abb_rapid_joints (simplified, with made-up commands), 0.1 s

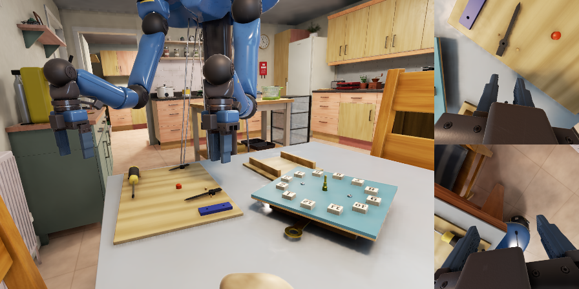R joints -8 28 83 0 -111 7, 590 -148 103, 0 0 -100, 0 -100 0, 94. L joints 6 7 112 0 -114 -27, 472 261 88, 8 1 -100, -35 -94 -4, 28. Torso joints 655. Base. Camera 1005 506 267, -88 -42 -24, -42 91 -5
T_ROB_R: MoveAbsJ [-7.5,28.3,82.6,-0.1,-110.9,7.4], v10, fine, tool0;
T_ROB_R: g_MoveTo 94.0;
T_ROB_L: MoveAbsJ [6.4,6.7,111.6,-0.3,-113.5,-27.0], v10, fine, tool0;
T_ROB_L: g_MoveTo 27.6;
Set_torso [654.7];
Set_base [0.0,0.0,0.0];

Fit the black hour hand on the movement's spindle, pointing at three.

T_ROB_R: MoveAbsJ [-7.6,28.3,82.7,-0.1,-110.9,7.4], v10, fine, tool0;
T_ROB_L: MoveAbsJ [-0.4,2.4,116.6,0.0,-113.4,-20.5], v400, fine, tool0;
Set_base [-0.1,0.0,0.0];
